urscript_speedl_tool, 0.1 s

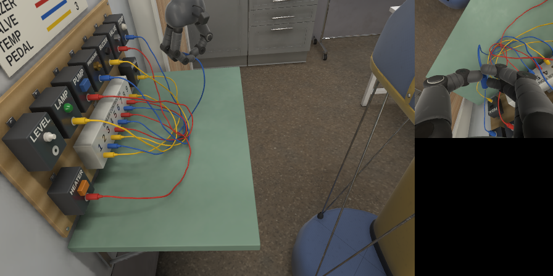R -85 354 731, -7 99 9, -81 0 -59, 1, tips 0 -14 158, 15 3 159, -15 16 161. Base. Camera 1410, -6 67 74, 100 9 0

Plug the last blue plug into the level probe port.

speedl(in_tool([0.139, 0.197, -0.049, -0.07, -0.02, -0.60]), a=5)
rq_move(255)
set_thumb([0.000, 0.000, 0.000])
set_index([0.000, 0.000, 0.000])
set_middle([0.000, 0.000, 0.000])
set_base([0.000, 0.000, 0.00])
